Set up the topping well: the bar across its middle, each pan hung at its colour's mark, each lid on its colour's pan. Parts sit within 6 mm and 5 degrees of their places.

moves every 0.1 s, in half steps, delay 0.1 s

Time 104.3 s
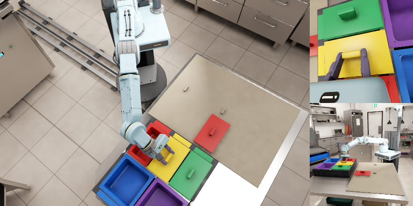C563 R500743307562564454440501420043e463691409

hold
hold
hold
R499482496
R499466496
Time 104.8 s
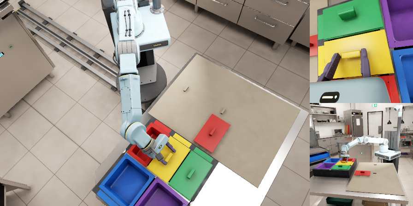C563 R500743307562564454440501420054e463691409

R508460506
R523470520502500501503
R544480535502500501503
R561490549501500504505
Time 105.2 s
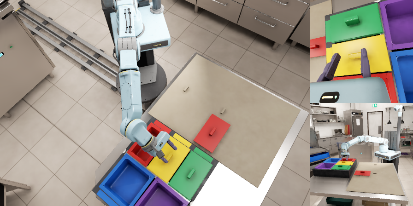C563 R503736309561565455440501420056e465682412

R574496559
R579502562503500503500
R579512562
R579522562503500503500
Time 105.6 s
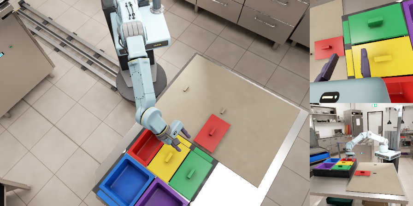C563 R517735320560567456440501420059e472672417

R577532562
R577542560503500503503
R566544553503500503503
R560544547
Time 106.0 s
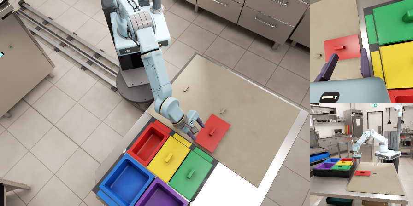C563 R534742334559569457440501420062e480667422

R542532535
R528520523501500502500
R516508512
R506506505
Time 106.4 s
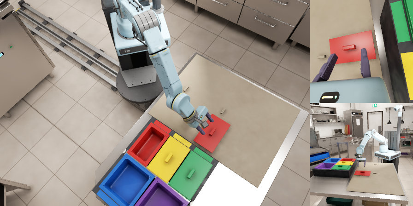C563 R544749342558570457440501420062e485667423

hold
hold
hold
hold
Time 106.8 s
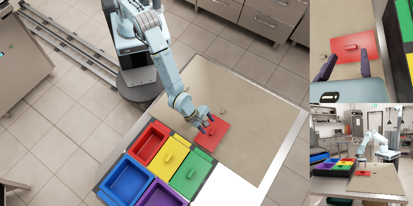C563 R545750342558570458440501420062e485668424

R514514498
R527530498499500498500
R532544496
R525544494
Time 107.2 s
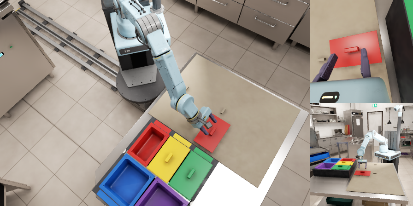C563 R549754342558569457440501420062e487671423

R521540494
R515532495500500500460
R508516500500500500460
R506504506500500500460
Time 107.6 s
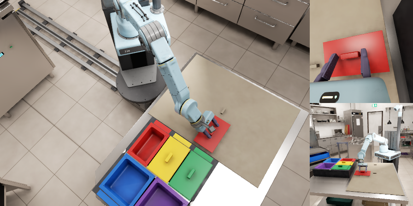C563 R552762341558570457440501420055e490679420

R504500505500500500460
R501500502500500500490
R500500500500500500490
R500498500498500501490
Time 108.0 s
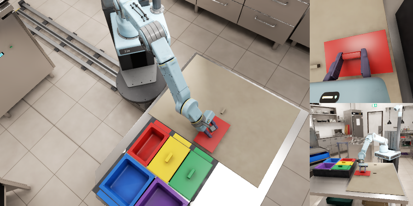C563 R553762342558569457440501420043e490679420

hold
hold
hold
R494480502
R487456504
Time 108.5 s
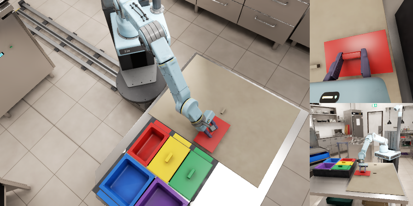C563 R553761342558569457440501420043e489677421

R469436507
R453426510
R438416510
R430416511
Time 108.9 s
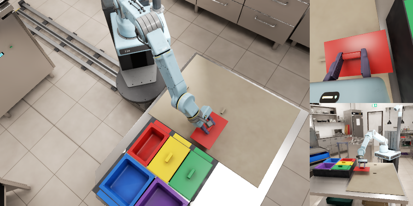C563 R547749343558569457440500420043e485667424

R418426504
R406444493
R398466481
R396484473
